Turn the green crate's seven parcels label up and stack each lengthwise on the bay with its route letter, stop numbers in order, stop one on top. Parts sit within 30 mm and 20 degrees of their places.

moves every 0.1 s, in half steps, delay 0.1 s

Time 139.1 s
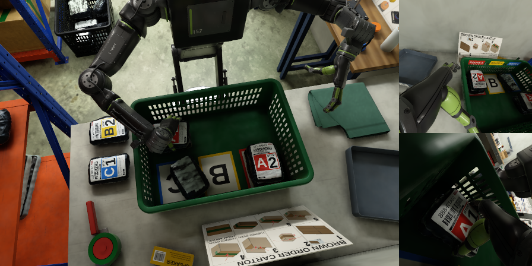C566 R474751359527596501488502599096t515487622i521614619m504612622r488611620l472607600e411686380 L599690375429569489470484594096t515536606i522370607m504369608r488369604l469375583e636690471

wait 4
Rt497528503i501485505m501488502
hold
hold
R498486502e500488496 L500498504
R500470500 L502498506
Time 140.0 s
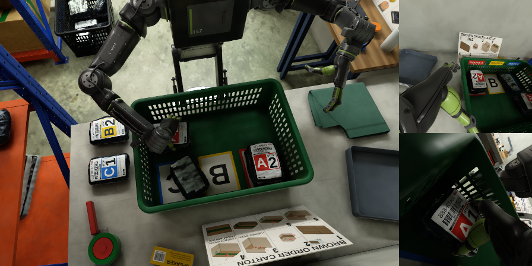C566 R474751359527596501489502599096t515488622i521614618m504612622r487611620l472607600e411686380 L599690375429570489470484594096t515536606i522370607m504369608r488369604l469375583e636690471

R506450498500502498500
R514440497498506498500
R537446489496518498500
R561460481494528497500
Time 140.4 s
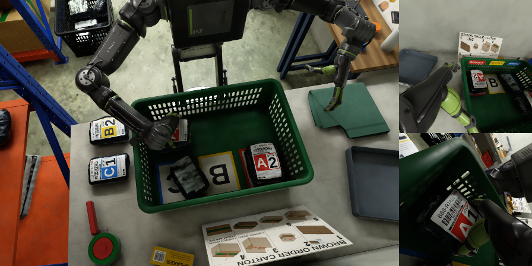C566 R475742359527596500491503600096t515488622i521614619m504612622r488611620l472607600e410682379 L599690375429570489470484594096t515536606i522370607m504369608r488369604l469375583e636690471

R576470476492532495500 L498498502
R582474475492534495500e532494479
R582476475492536495500e534492479
R582478473494536497500e540496479
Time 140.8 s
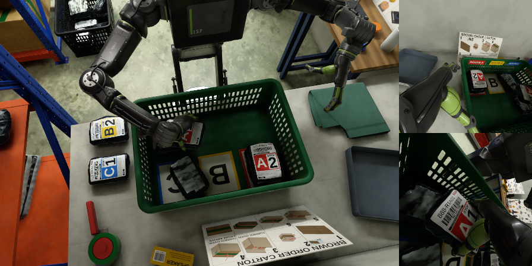C566 R491735353528595489514508599096t515488622i522614619m504612622r488611620l472607600e416681375 L599690375429570489470484594096t515536606i522370607m504369608r488369604l469375583e636690471

R582480473494536497500e544498478
R582484473494536497500e545498480
R582484473496538496500e551498480
R582482473498538496500e553498482
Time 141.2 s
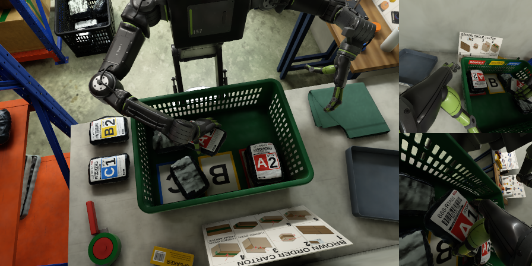C566 R510732347526594477540511591096t515488622i522614619m504612622r488611620l472607600e425681371 L599690375429570489470484594096t515536606i522370607m504369608r488369604l469375583e636691471

R580482473498536496500e553496484
R578484474500536496500e557490483
R578486474502536498500
R578486474502536498500t498527503r500491503
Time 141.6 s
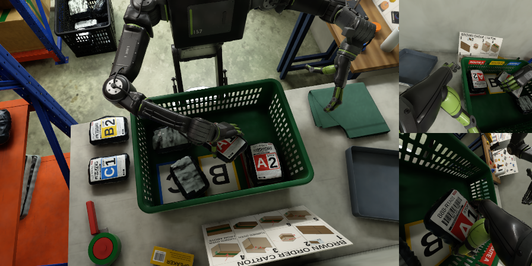C566 R528729341520593470564510576096t515488622i522614619m504612622r488611620l472607600e437679367 L599690375429569489470484594096t515536606i522370607m504369608r488369604l469375583e636691471

R576488476502536498500
R572488476502536498500
R570490476504536496500
R564492477504534496500
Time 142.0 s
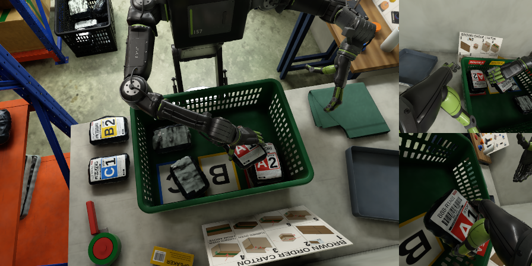C566 R545727335512594468582508556096t515488622i522614619m504612622r488611620l472607600e452678365 L599690375429570489470484594096t515536606i522370607m504369608r488369604l469375583e636690471

R558496479504532498500
R551498482506530498500
R543500484506526498500e555490506
R537502485504522498500
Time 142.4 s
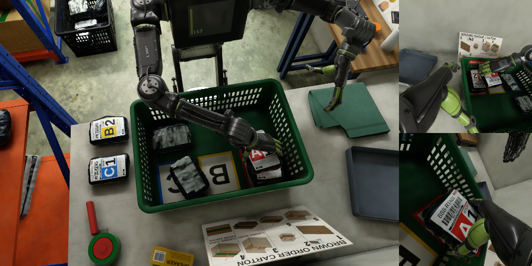C566 R557727331507595470593505537096t515488622i522614619m504612622r488611620l472607600e465677366 L599690375429570489470484594096t515536606i522370607m504369608r488369604l469375583e636690471

R531506485504520498500
R523512488504518498500i499486505m500487503r501490503
R511506493
hold
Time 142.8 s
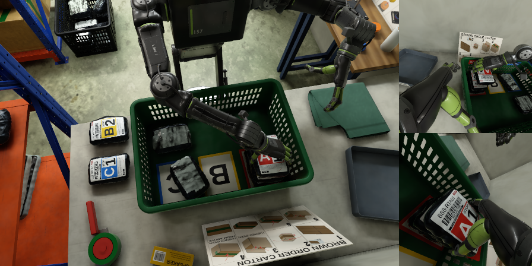C566 R566729327503596474598502519096t515488622i521614619m504612622r488611620l472607600e474676367 L599690375429569489470484594096t515536606i522370607m504369608r488369604l469375583e636690471

hold
hold
hold
R500508506500498500500
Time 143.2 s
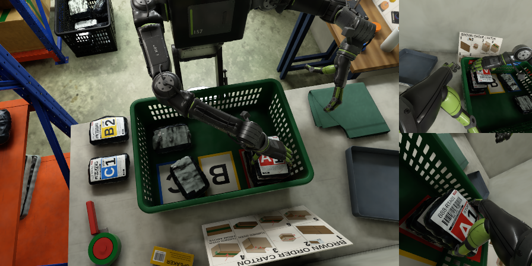C566 R566730326503596474598502519096t515488622i521614619m504612623r488611620l472607600e475676368 L599690375429570489470484594096t515536606i522370607m504369608r488369604l469375583e636690471

R501522510500494500500
R501526512500494500500
R499522510500496500500
R498518506500496500500
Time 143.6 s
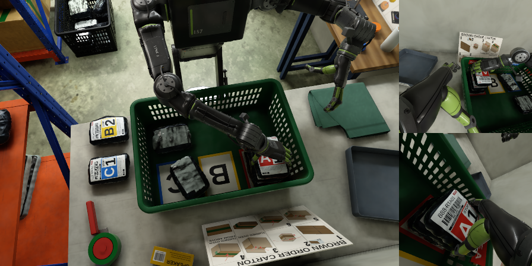C566 R567733327503596474598502521096t515488622i521614619m504612623r488611620l472607600e476679368 L599690375429570489470484594096t515536606i522370607m504369608r488369604l469375583e636690471

R496516504
R496514504
R496512502
R498504502
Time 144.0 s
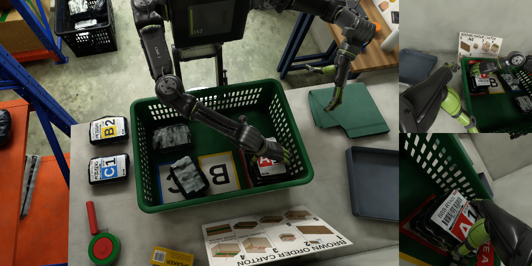C566 R567738328504596474597502523096t515488622i521614619m504612623r488611620l472607600e476682369 L599690375429569489470484594096t515536606i522370607m504369608r488369604l469375583e636690471

Rt497526503i501485505m500487502r500490503
hold
hold
R496504502t499513502i500493502m500494501r500495502 Lt500499501i499501501m500501500r500502502l501502502
Rt500501500i500501500m500501500r500501500 Lt500496504i499503502m500502501
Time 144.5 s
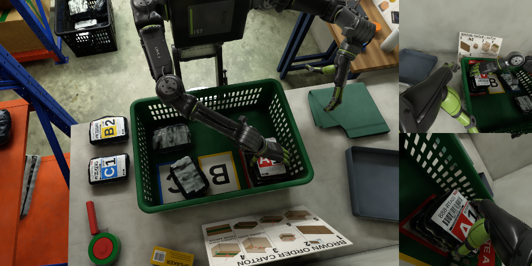C566 R567739328504596474597502523096t515487622i521614618m504612623r487611620l472607600e477682369 L599690375429569489470484594096t515536606i521370607m504370608r488370604l470376584e636690471

Rt500498499i500502499m500502499r500502499l500502498 Lt500499501i500501501m500501500l500501501
Rt500496497i500504497m500504497r500503498l500504497 Lt500496503i500502502m500501501
Rt500492496i500509493m500505495r500510492l499511491 Lt500493504i500504502m500502501
Rt500483490i500512490m500510492r501508493 Lt500502499i500499500m500499500
Rt500488494i500506495r500506494l500507494 Lt500504498i500499500m500500501
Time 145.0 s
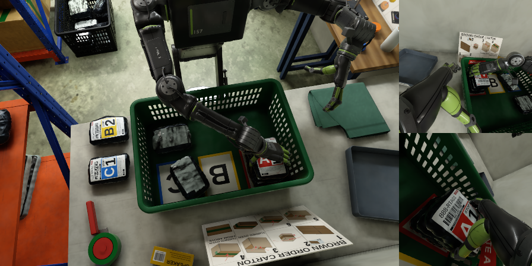C566 R567739328504596474597502523096t515482619i521620614m504617619r487616617l471612596e477682369 L599690375429569489470484594096t515531610i521373609m504371609r488371606l470376585e636690471

Rt499494495i500499501r500505496l500504497
Rt500499499l500502498
hold
Ri500499501
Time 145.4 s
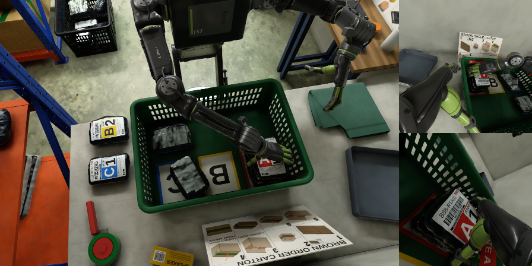C566 R567739328504596474597502523096t514470612i521625611m504625613r488624610l471619590e477682369 L599690375429570489470484594096t515535608i521372609m504371610r488371606l470376585e636690471

hold
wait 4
R498480502
R498446502
R494426500498502494500e483462485
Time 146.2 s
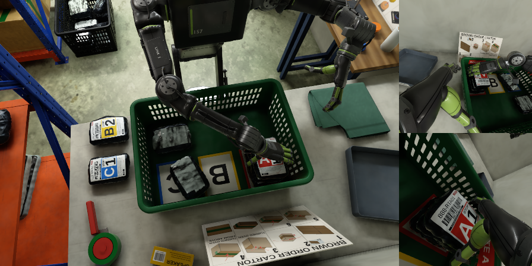C566 R567737328504596474597502523096t515469612i521624612m504625613r488625609l471619590e477682369 L599690375429569489470484594096t515535608i521372609m504371610r488371606l470376585e636690471

R490430497494508480500
R483444493492512471500
R479454494491514467500
R480462496491514465500
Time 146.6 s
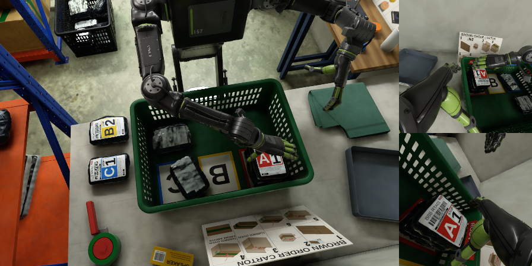C566 R565723327517593469598488517096t515469612i521624612m504625613r488625609l471619590e466677366 L599690375429569489470484594096t515535608i521372609m504371610r488371606l470376585e636690471

R478464496493516464500
R476462496495516466500 L484496495496504500500
R472460496497516466500 L457494484490512499500
R465458495499518466500 L430494474486518497500e503498464
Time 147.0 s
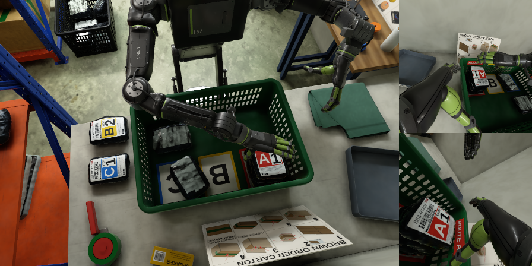C566 R562714325536585461593463507096t515469612i521624612m504625613r488625609l471619590e451680365 L597690374429569489472486595096t515535608i521372609m504371610r488371606l470376585e636690470

R461454493501518468500 L411494465482520497500e498512448
R461450495506520469500 L402494460480522498500e488532431
R460448497510522471500 L402496458482522497500e477544416
R456444500512524473500 L402498456484522495500
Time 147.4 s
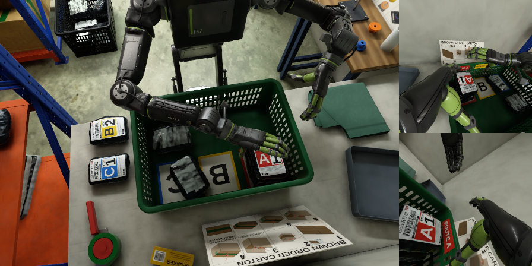C566 R554704323550576457581442492096t515469612i521624612m504625613r488625609l471619590e439687369 L578690366429570492488499599096t515535608i521372609m504371610r488371606l470376585e636693459

R452440502514524475500 L402500454483522491500
R448440504516524477500 L402502454483522489500
R445442509518526480500 L402504454485520487500
R441444511523526482500 L402508452487520485500
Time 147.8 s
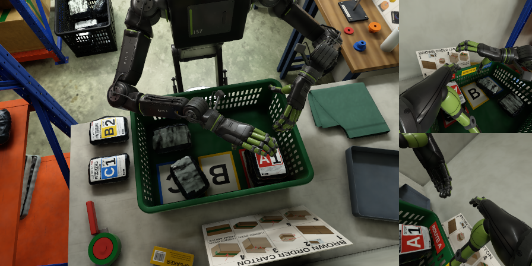C566 R544691323555571456566431471096t515469612i521624612m504625613r488625609l471619590e433697374 L558691356432573495505511599096t515535608i521372609m504371610r488371606l470376585e628701439

R439448515525524484500 L404514452487520483500
R439454517525524484500 L406518452486520481500
R435460519525524486500 L408522453486520479500
R432468522527522486500 L410528453486522477500
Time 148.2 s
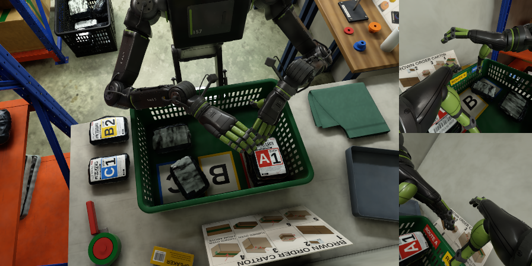C566 R531681326556572459549431446096t515469612i521624612m504625613r488625609l471619590e428701378 L538695345442582498522518596096t515535608i521372609m504371610r488371606l470376585e615703419

R430474524529520486500 L414532455486522477500
R426482524531518485500 L418536457484520475500
R422486526531516487500 L424538460484520475500
R418492527531514487500 L433542461486520475500
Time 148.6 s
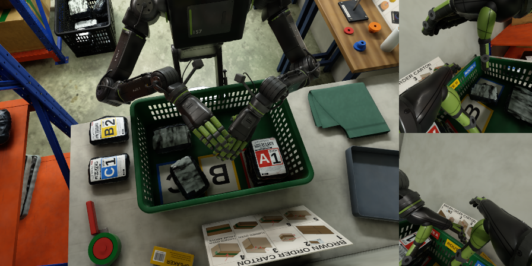C566 R514676331559574467532441426096t515469612i521624612m504625613r488625609l471619590e420701382 L519703335458591498542522588096t515535608i521372609m504371610r488371606l470376585e601701405

R416498525531514487500 L439544463486520475500
R412504525533512489500 L445546466486520473500
R408508526535510489500 L451550468488518473500
R408514526535510491500 L455552470488518473500
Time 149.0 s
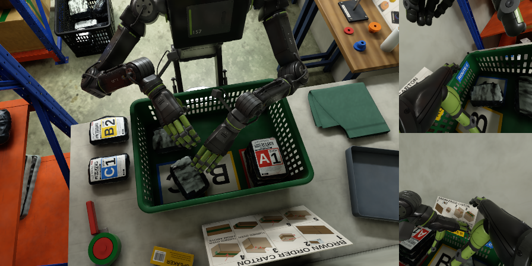C566 R495677336563575479519459411096t515469612i521624612m504625613r488625609l471619590e406699390 L507713326477597494559519578096t515535608i521372609m504371610r488371606l470376585e587698396

R408518526535508491500 L460552473488520473500
R408522526536508493500 L466554475488520473500
R408526526538508495500 L468558475488520473500
R412526523536506495500 L470560476490518473500e445482486
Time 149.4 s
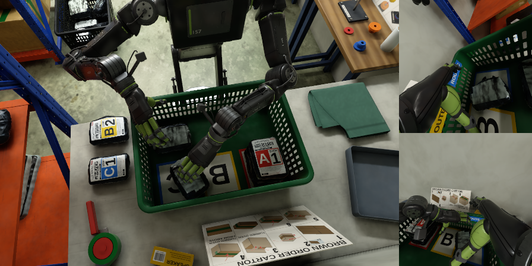C566 R474682342567574495511484402096t515469612i521624612m504625613r488625609l471619590e390693406 L498725319496599488574511567096t515535608i521372609m504371610r488371606l470376585e575695391

R413528521536506495500 L476562480490518475500e451474484
R422528523534504497500 L483560483492516479500e457472487
R430526524530502498500 L487562487494512480500e455476492
R451518518520502498500 L493544493495508486500e465486495
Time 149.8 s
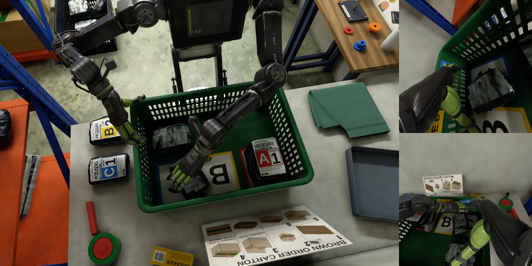C566 R456688346569571511506510401096t515469612i521624612m504625613r488625609l471619590e381686420 L494739314513597482583500556096t515535608i521372609m504371610r488371606l470376585e564690388

R477510512 L500520498e484494497
hold
hold
hold
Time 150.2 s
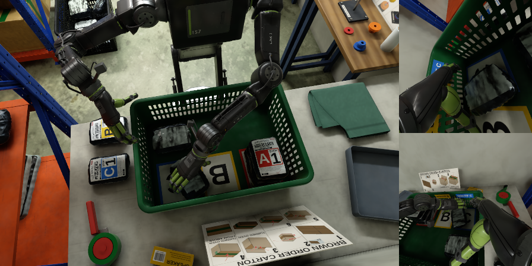C566 R451690348570570515506516401096t515469612i521624612m504625613r488625609l471619590e381689423 L493744313517596480584497554096t515535608i521372609m504371610r488371606l470376585e560688388

hold
hold
R504498502
L502498504
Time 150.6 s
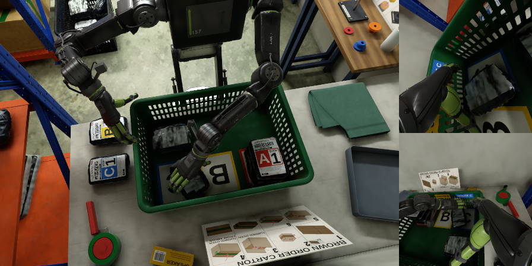C566 R451690348570570515506516401096t515469612i521624612m504625613r488625609l471619590e381689423 L493744313517597480584497554096t515535608i521372609m504371610r488371606l470376585e560689388

hold
hold
L502496504
L502500504
L502520502500504500500e492504505
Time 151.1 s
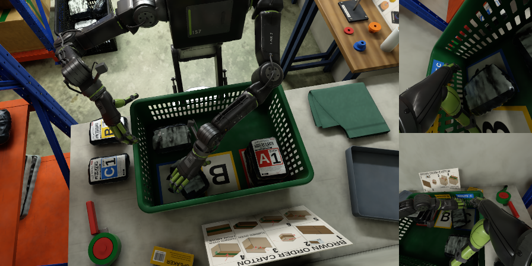C566 R451690348570570515506516401096t515469612i521624612m504625613r488625609l471619590e381688423 L494744313517597480584497554096t515535608i521372609m504371610r488371606l470376585e561689388

L502542502498508500500e486506503
L502548502498508500500
L502546502
L502542504500504500500
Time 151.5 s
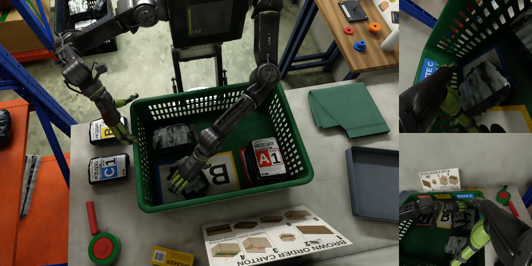C566 R451690348570570515506516401096t515469612i521624612m504625613r488625609l471619590e381688423 L494753313516596479586497551096t515535608i521372609m504371610r488371606l470376585e559690388

L502536504
L502528504
L500524504
L500512504
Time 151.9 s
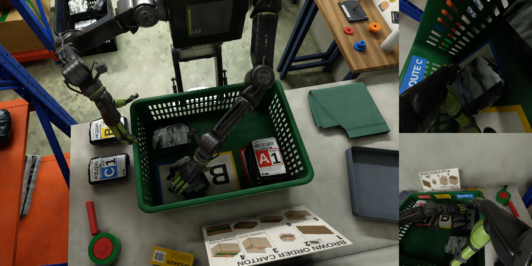C566 R451690348570570515506516401096t515469612i521624612m504625613r488625609l471619590e381688423 L494761313516596479587497549096t515535608i521372609m504371610r488371606l470376585e555694390

hold
hold
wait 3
L504496502
hold
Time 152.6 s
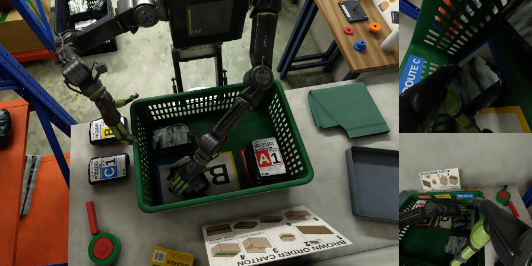C566 R451690348570570515506516401096t515469612i521624612m504625613r488625609l471619590e381688423 L494762313516596478587497549096t515535608i521372609m504371610r488371606l470376585e554695391

hold
hold
Lt500494505i500506505m500505504r500505504l501502503
hold
Li500506505m500505504r500504504l501503503
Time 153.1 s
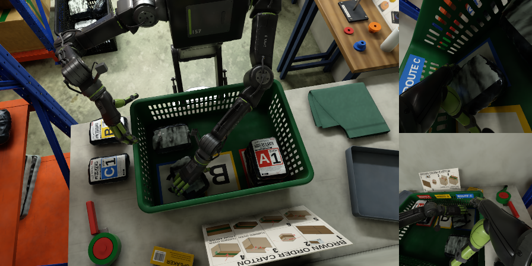C566 R451690348570570515506516401096t515469612i521624612m504625613r488625609l471619590e381688423 L494762313516596478587497549096t515532611i521375612m504374612r488374608l470377586e554695391

Li500506505m500505504r499504504l501504505
Lt500499501i500502501m500505504r499504504
Lt500498501m500505504r500506504
Lt500498501m500505503r500506504l501503503
